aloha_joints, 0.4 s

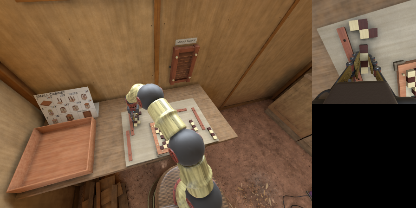R joints -22 40 31 68 0 40 30, 655 258 50, 0 0 -100, -13 -99 0, 27. Torso joints 303. Base. Camera 56 182 969, 62 -12 -77, -18 -98 0
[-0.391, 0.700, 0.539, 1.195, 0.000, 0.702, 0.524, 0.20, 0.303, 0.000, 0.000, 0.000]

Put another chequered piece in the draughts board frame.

[-0.384, 0.603, 0.544, 1.266, -0.001, 0.721, 0.508, 0.13, 0.303, 0.000, 0.000, 0.000]
